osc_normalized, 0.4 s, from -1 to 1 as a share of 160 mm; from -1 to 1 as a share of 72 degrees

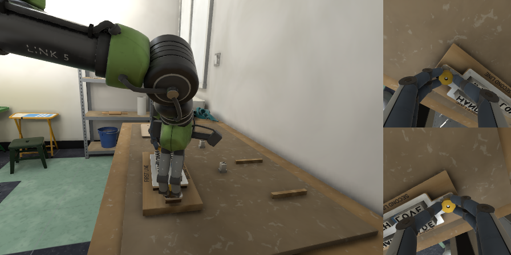R 453 -132 858, -1 -1 -100, -41 -91 1, 15, tips 0 -17 144, 12 14 146, -12 17 146. L 459 94 858, 0 2 -100, 49 -87 -2, 17, tips 0 18 144, 12 -16 146, -12 -16 146. Base. Camera 379 -473 1080, 28 92 -27, 96 -27 7

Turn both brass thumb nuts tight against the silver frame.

[0.000, 0.000, 0.000, -0.001, 0.001, -0.015, 1.00, 0.000, 0.000, 0.000, 0.000, 0.000, 0.000, 0.000, 0.000, 0.000, 0.000, 0.000, 0.000, 0.000, 0.000, 0.000, 0.96, 0.000, 0.000, 0.000, 0.000, 0.000, 0.000, 0.000, 0.000, 0.000, 0.000, 0.000, 0.000]
